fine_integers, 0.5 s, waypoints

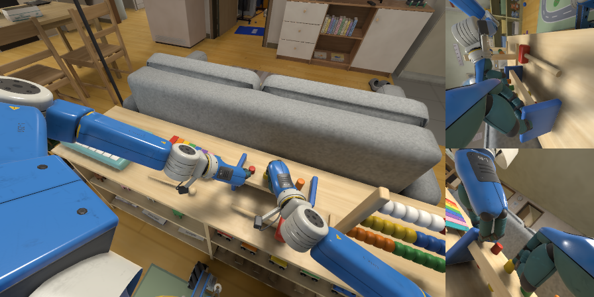R 505 24 97, 56 25 -79, 73 31 61, 0, tips 21 44 81, 17 48 125, 7 43 74. L 482 113 86, 72 -5 -69, 6 100 -1, 12, tips 15 -25 125, 21 -52 125, 4 -51 125. Camera 129 29 586, 63 25 -73, 37 -93 0
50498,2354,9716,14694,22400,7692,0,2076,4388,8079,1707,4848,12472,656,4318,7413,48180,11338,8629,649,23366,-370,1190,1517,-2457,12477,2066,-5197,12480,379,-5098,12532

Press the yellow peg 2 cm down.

50685,1730,12601,14907,22293,7464,0,2110,4387,8103,1701,4745,12470,659,4316,7404,48250,11723,7554,607,23545,-247,0,1617,-3816,12184,2092,-4620,12265,418,-4727,12380
